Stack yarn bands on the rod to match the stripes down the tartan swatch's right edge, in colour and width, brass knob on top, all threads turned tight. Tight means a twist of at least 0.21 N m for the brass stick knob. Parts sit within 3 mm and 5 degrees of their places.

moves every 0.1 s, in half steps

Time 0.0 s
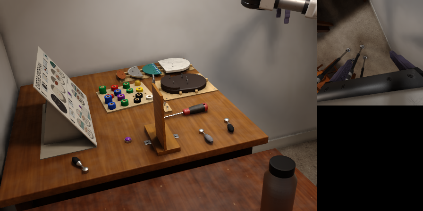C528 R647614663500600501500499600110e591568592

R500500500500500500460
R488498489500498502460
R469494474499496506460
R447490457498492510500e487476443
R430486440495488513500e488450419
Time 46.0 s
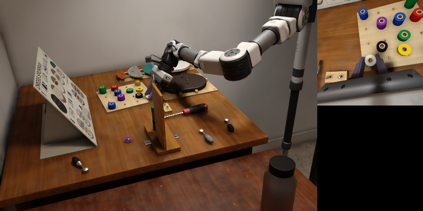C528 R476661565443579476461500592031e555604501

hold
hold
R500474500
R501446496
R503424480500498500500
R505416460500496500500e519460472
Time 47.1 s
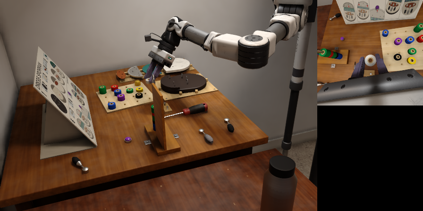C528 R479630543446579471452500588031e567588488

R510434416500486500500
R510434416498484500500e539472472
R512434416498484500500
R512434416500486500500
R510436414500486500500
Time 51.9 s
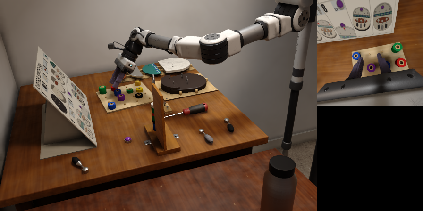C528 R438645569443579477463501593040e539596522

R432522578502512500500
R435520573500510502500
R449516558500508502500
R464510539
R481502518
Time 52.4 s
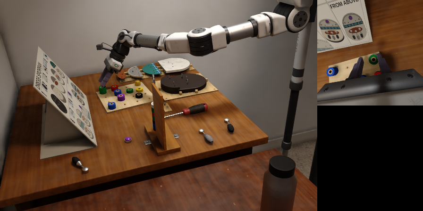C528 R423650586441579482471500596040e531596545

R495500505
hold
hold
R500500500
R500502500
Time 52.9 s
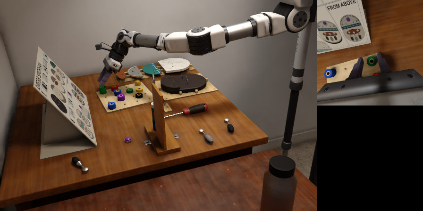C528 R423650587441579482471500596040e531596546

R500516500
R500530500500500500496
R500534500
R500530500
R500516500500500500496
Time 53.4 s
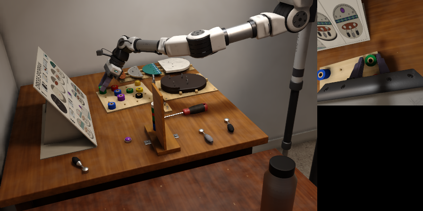C528 R422657587441579482471500596032e532599547

hold
R500500500500500500496
hold
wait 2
R500474500
R503448497
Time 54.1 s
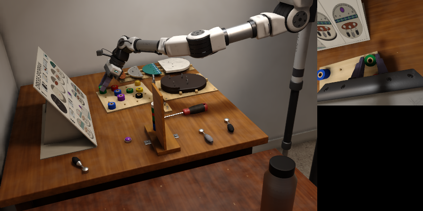C528 R422656587441579482471500596031e532599547

R515428479500498500500e503474460
R529424457500496500500
R541432438500494500500
R553448424500490498500
R556454419500488498500
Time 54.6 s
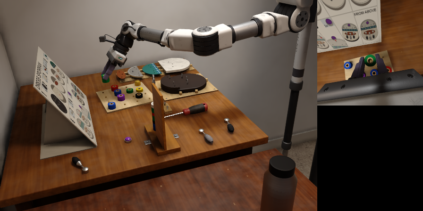C528 R431638575442579479466500594031e535591529

R557456417500488500500
R557454417500488500500e542486419
R557454417500488498500
R556456419500486498500
R556456419500486500500
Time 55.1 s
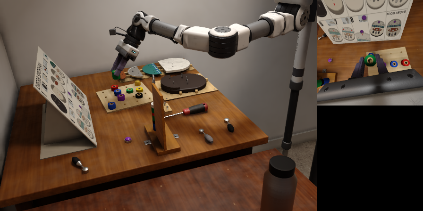C528 R447625553444579473456499590031e547586508

R559456417500486500500
R559456417500486498500e551484442
R556454419499486498500e551484448
R556454419498486500500e555482449
R556454419500486500500e556478454
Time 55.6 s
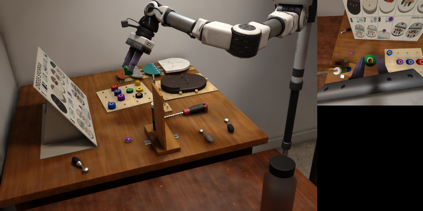C528 R463613531448579466445500583031e561581493

R556456419500486498500e558484456
R556456419500488498500
R556456419500488500500
R556462419500490500500
R553470422500492500500
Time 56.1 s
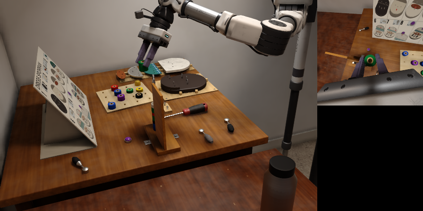C528 R478601509452579461436499577031e579577481

R543484438500494500500
R531496456
R515502479
R504502493500498500500
hold
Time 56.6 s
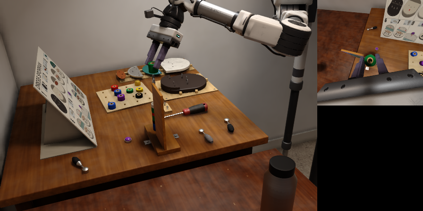C528 R486599499454579460434499575031e588576477

hold
R498512500498502500500e496514501
R496526499e496518501
R496538499
R498548500
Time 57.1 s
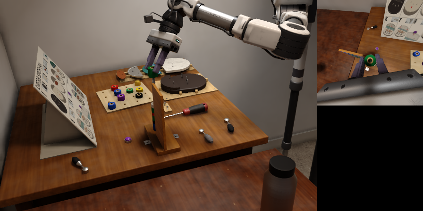C528 R485604499454579459434500575031e588580477

R500564500
R500578500
R500580500e506546499
R500572502500500498510
R501554502500500500509
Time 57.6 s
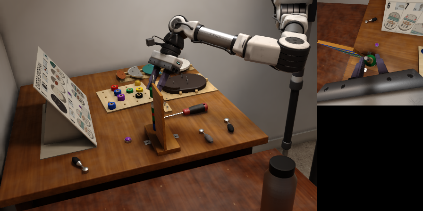C528 R485622498454579459434500575031e590589477

R500534500500500500500
R500516500
hold
hold
hold
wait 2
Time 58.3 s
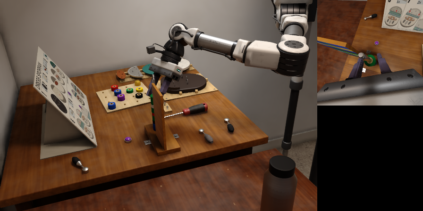C528 R485628499454579459434500575040e590592477

R519500517
R536502537
R532508565e488512505
R515518586500502500500e464516514
R490528596500516500500e452516521
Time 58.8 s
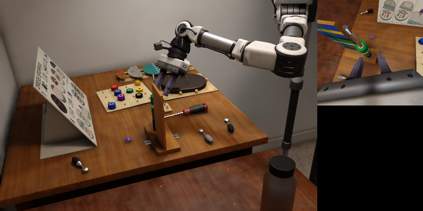C528 R491630509454579459434500575040e587593478

R470530594500528500500
R463528588500534500500
R462528581500538500500
R463526578502538500500e471516518
R466524574502538500500e473518518
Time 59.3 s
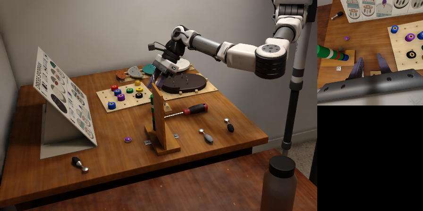C528 R481638535443579476461500592040e576596483

R468524573502538500500
R468526573502538500500
R467526577500538500500
R465526578500538500500
R462526581502536500500e462516532
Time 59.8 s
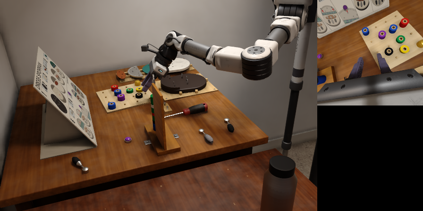C528 R472645556439579497496501600040e568598489

R464526582502534500500
R471522569500524500500
R480516549500512500500
R490508524502506500500
hold
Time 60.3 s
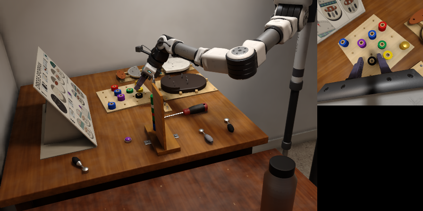C528 R465650572439579509515500599040e559601497

hold
hold
R500522500
R498544500498498501496
R498550500
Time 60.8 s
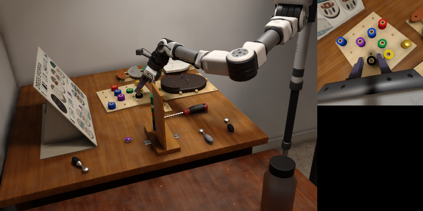C528 R465654572439579510515500599040e559603497

R498542500500500500500
R500524500
R500508500
R500500500500500500496e502508500
hold
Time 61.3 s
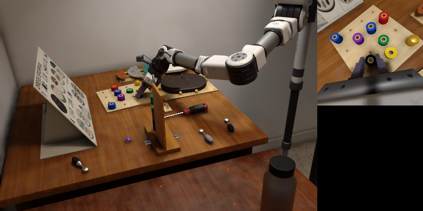C528 R465661572439579509515500599032e560607498

R500500500500500500496
hold
R500500500500500500496
hold
hold
R500476500
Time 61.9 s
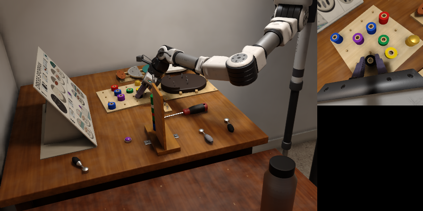C528 R465661572439579509515500599029e560607498

R501450496
R507430481500498500500
R511420463500494500500
R516424442500484500500e526462469
R519436427500476500500e532470469
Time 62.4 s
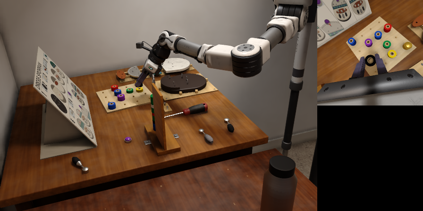C528 R467643564438579505509500600029e563597492

R521442419500472500500e536474468
R522442417498470500500e534470471
R522442417498466500500e531468474
R524442417500464500500e527468480
R524442417500464498500e527470482
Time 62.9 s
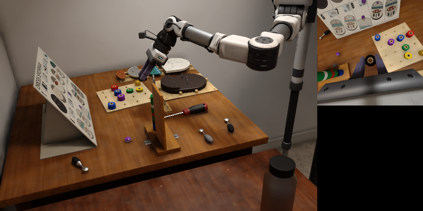C528 R473627541439579487479500598029e572589485

R522442417500466498500
R522444417500466500500
R522444417498466500500
R523442419498466500500
R523442419500468500500e525470490
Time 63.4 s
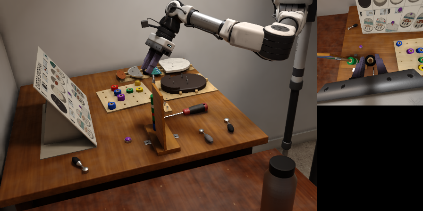C528 R480611519447579469449500586029e580579480

R524450415500472500500e532478487
R522462417500476500500e532486487
R518478432498484500500
R513496454498492500500
R506502475
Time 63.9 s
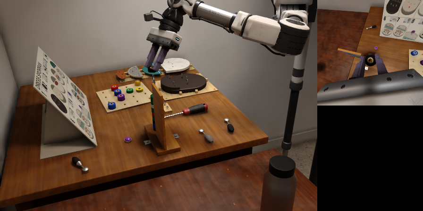C528 R485602501454579460434500576029e588576477

hold
R500500500
hold
R500502500
R500514500502500500500
R498528500
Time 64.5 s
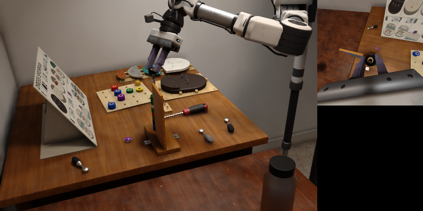C528 R486604499454579459434500575029e589577477

R498542501
R500552502
R500564500
R500570500500500500511
R500556500e507536497
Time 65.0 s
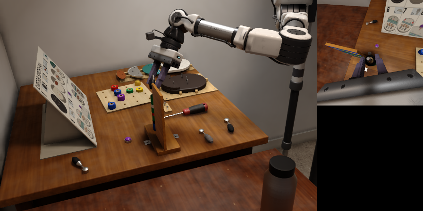C528 R485619499454579459434500575029e590584476

R500536500
R502520500
hold
hold
hold
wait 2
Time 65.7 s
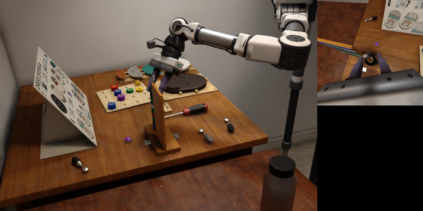C528 R486624499454579459434500575040e590587476

R517500516
R531498534
R525496557
R504494577500502500500e457498517
R470498581500506500500e434502528
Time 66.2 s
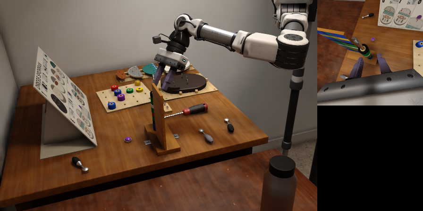C528 R490623510453579460434500575040e587587477

R441504574500508500500
R427516567500508500500
R424528560500510500500
R424538554500510500500
R424544552502510500500e442524544
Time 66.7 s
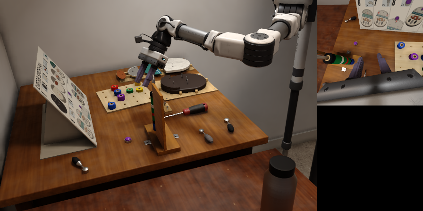C528 R473627527451579463440500580040e567588488

R424548550502510500500e443528548
R425550548500510500500e447522549
R423550546500510502500e448522554
R423550546500510502500e452524556
R425550546500510500500
